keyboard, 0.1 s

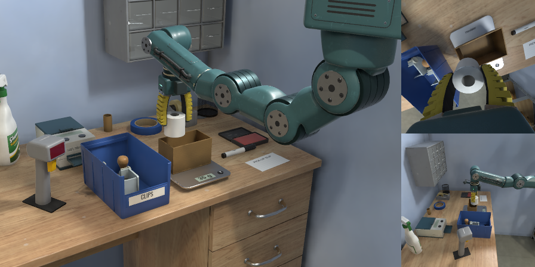R -57 538 1349, 0 100 3, 89 -2 46, 55. Base. Camera 714, 1 39 92, 100 -3 0

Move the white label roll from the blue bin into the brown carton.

> d8 f5 w12 q1 x9
